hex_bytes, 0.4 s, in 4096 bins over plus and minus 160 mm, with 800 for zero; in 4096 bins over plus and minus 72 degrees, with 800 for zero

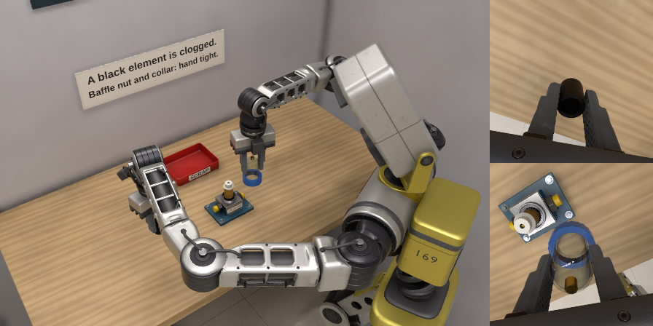R 25 872 1012, 0 100 0, 94 0 34, 37. L -214 910 835, 0 100 0, 69 0 73, 25. Base. Camera 1047, 0 65 76, 100 -1 0

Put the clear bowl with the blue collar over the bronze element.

95A5C36E67FE8032C1B6E800800800800800800D3C800800800
